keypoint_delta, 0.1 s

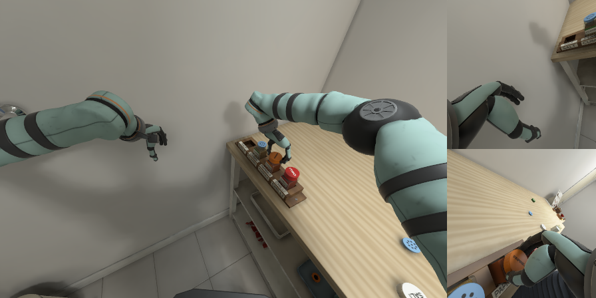R 193 396 388, 0 100 0, 75 0 -66, 38, tips 12 13 104, 17 63 105, 3 64 106. L -205 320 346, 0 100 0, -6 0 -100, 57, tips 13 -5 105, 18 -74 106, 3 -74 105. Base. Camera 497, -1 68 74, 100 1 0

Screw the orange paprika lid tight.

R500500501527501501472500498t502521495i499486497m500491498 L500500500500500504499500495t500500500i500500500m500499500 B500500500
